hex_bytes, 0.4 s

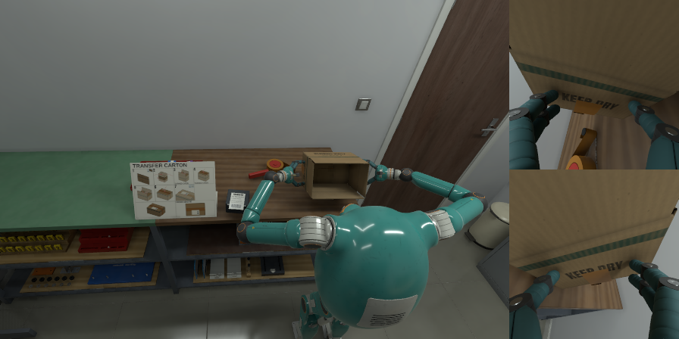R 625 968 1118, -84 32 44, 1 -79 61, 100, tips 0 -59 146, 12 58 147, -12 58 146. L 300 968 1094, 78 31 54, 10 79 -60, 100, tips 0 59 146, 12 -59 147, -12 -58 146. Base. Camera 1135, 3 66 75, 100 -4 0

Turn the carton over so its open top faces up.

776774843A11730AD353C8008017F28008008008008008007958A385860272853636B80080080080080B80D800800800800800800
